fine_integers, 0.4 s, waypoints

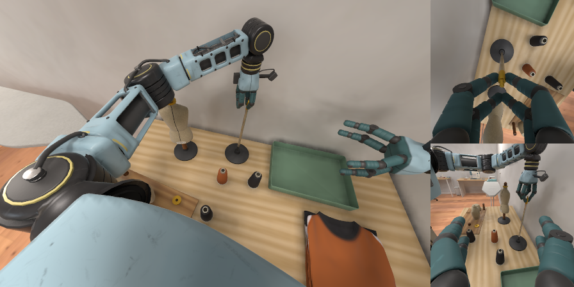R 461 -164 424, -7 97 -22, 100 8 3, 112, tips 19 -66 131, 19 66 131, -19 66 131, -19 -66 131. L 560 154 364, 0 0 -100, -86 -52 0, 6, tips 19 10 131, 19 -12 131, -19 -5 130, -19 5 130. Base. Head 29 54. Camera 118 34 728, 51 28 -81, 48 -88 0
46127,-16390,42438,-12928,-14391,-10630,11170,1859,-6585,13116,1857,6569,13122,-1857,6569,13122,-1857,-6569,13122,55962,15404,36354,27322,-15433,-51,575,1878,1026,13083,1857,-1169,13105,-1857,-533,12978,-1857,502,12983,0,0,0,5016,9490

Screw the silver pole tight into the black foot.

46143,-16401,42411,-12919,-14399,-10646,11170,1859,-6583,13117,1857,6567,13123,-1857,6567,13123,-1857,-6567,13123,57867,15397,36380,15878,-27042,-4,0,1873,-605,12305,1857,1264,11734,-1857,1483,11747,-1857,-1511,11754,-25,12,-1,5031,9493
